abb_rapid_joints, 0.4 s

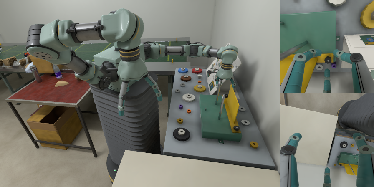R joints -11 137 27 98 -80 113 79, 381 -357 404, 0 0 -100, 0 100 0, 142, tips 0 -82 147, 71 41 147, -71 41 147. L joints 79 43 -69 80 -142 127 128, 561 298 113, -3 -6 -100, -73 68 -1, 56, tips 0 26 146, 22 -13 147, -48 -28 147. Torso joints 360. Base. Camera 686 -737 736, -50 67 -54, 83 55 -10
T_ROB_R: MoveAbsJ [-10.5,136.5,27.3,98.4,-80.2,112.6,78.7], vmax, fine, tool0;
T_ROB_R: g_MoveTo 142.1;
T_ROB_R: Set_thumb [0.0,-81.8,146.7];
T_ROB_R: Set_index [70.7,40.8,146.7];
T_ROB_R: Set_middle [-70.7,40.8,146.7];
T_ROB_L: MoveAbsJ [79.0,42.8,-69.0,80.4,-141.5,126.6,128.1], vmax, fine, tool0;
T_ROB_L: g_MoveTo 55.9;
T_ROB_L: Set_thumb [0.0,26.4,146.4];
T_ROB_L: Set_index [22.3,-13.0,146.8];
T_ROB_L: Set_middle [-48.3,-27.8,146.7];
Set_torso [359.7];
Set_base [0.0,0.0,0.0];

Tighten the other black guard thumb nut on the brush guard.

T_ROB_L: MoveAbsJ [78.7,39.3,-68.6,69.7,-141.7,124.5,127.6], vmax, fine, tool0;
T_ROB_L: g_MoveTo 44.4;
T_ROB_L: Set_thumb [0.0,26.3,146.4];
T_ROB_L: Set_index [21.9,-13.4,146.9];
T_ROB_L: Set_middle [-32.2,-18.2,146.7];
Set_base [-0.1,-0.1,0.0];
